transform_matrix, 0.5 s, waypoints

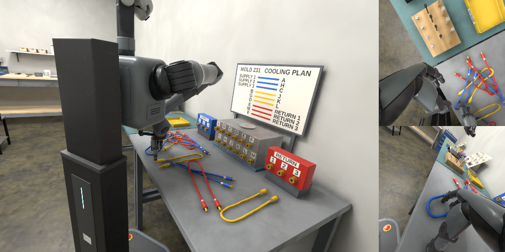R 229 -6 831, 1 1 -100, 76 65 1, 71, tips 18 -16 119, 29 101 122, 6 43 75, -13 40 67. L 413 248 1058, -33 -80 -50, -20 -46 87, 48, tips 17 -15 123, 26 -79 124, 6 -79 124, -15 -79 121. Base. Camera -492 -557 1279, 85 43 -30, 47 -88 8
right matrix: -0.653 0.757 0.006 0.229 0.757 0.653 0.009 -0.006 0.002 0.010 -1.000 0.831; gripper: 0.071; thumb: 0.018 -0.016 0.119; index: 0.029 0.101 0.122; middle: 0.006 0.043 0.075; ring: -0.013 0.040 0.067
left matrix: 0.922 -0.198 -0.333 0.413 -0.387 -0.455 -0.802 0.248 0.007 0.868 -0.496 1.058; gripper: 0.048; thumb: 0.017 -0.015 0.123; index: 0.026 -0.079 0.124; middle: 0.006 -0.079 0.124; ring: -0.015 -0.079 0.121
base: 0.000 0.000 0.000

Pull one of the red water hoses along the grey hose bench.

right matrix: -0.653 0.757 -0.002 0.229 0.757 0.653 -0.006 -0.007 -0.003 -0.005 -1.000 0.833; gripper: 0.044; thumb: 0.017 0.004 0.122; index: 0.027 0.089 0.123; middle: 0.006 0.044 0.075
left matrix: 0.922 -0.196 -0.334 0.414 -0.387 -0.455 -0.802 0.249 0.006 0.869 -0.495 1.057; middle: 0.006 -0.078 0.124; ring: -0.016 -0.079 0.121
